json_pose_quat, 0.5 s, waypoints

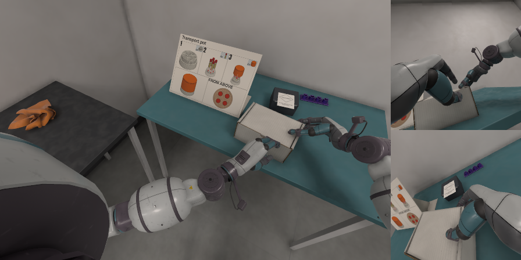R 745 -88 102, -1 88 -48, 96 -13 -26, 49, tips 24 11 154, 21 106 155, 9 54 93. L 565 -29 121, 74 -50 -45, -50 4 -87, 16, tips 22 -32 153, 23 -83 155, 8 -54 93. Base. Head 29 50. Camera 122 37 673, 56 31 -77, 48 -88 0
{"right": {"position": [0.745, -0.088, 0.102], "rotation": [0.412, -0.689, -0.516, -0.298], "gripper": 0.049, "thumb": [0.024, 0.011, 0.154], "index": [0.021, 0.106, 0.155], "middle": [0.009, 0.054, 0.093]}, "left": {"position": [0.565, -0.029, 0.121], "rotation": [0.188, -0.490, 0.697, -0.488], "gripper": 0.016, "thumb": [0.022, -0.032, 0.153], "index": [0.023, -0.083, 0.155], "middle": [0.008, -0.054, 0.093]}, "base": [0.000, 0.000, 0.000], "head": [0.503, 0.881]}

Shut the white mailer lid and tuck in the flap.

{"right": {"position": [0.745, -0.088, 0.098], "rotation": [0.398, -0.683, -0.526, -0.312], "gripper": 0.050, "thumb": [0.016, 0.010, 0.152], "middle": [0.008, 0.054, 0.093]}, "left": {"position": [0.566, -0.028, 0.121], "index": [0.023, -0.084, 0.155], "middle": [0.008, -0.054, 0.092]}}
